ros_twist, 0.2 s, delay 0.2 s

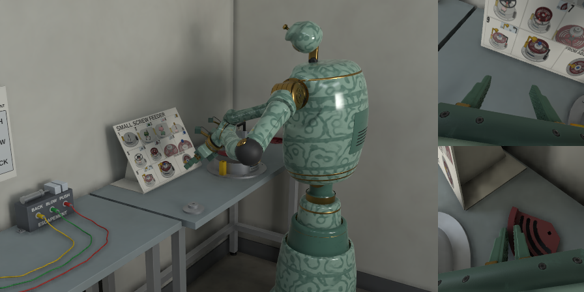R 627 -61 30, 31 62 -72, 89 -45 -1, 11. L 428 346 120, 71 10 -69, 14 -99 1, 70. Base. Camera -705 1923 784, 51 -81 -29, -84 -54 0

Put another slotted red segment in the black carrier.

right_twist: {linear: {x: -0.123, y: 0.057, z: 0.173}, angular: {x: -0.01, y: -0.02, z: 0.17}}
right_gripper: {position: 0.000}
left_twist: {linear: {x: 0.000, y: 0.000, z: 0.000}, angular: {x: 0.00, y: 0.00, z: 0.00}}
left_gripper: {position: 0.070}
cmd_vel: {linear: {x: 0.000, y: 0.000}, angular: {z: 0.00}}
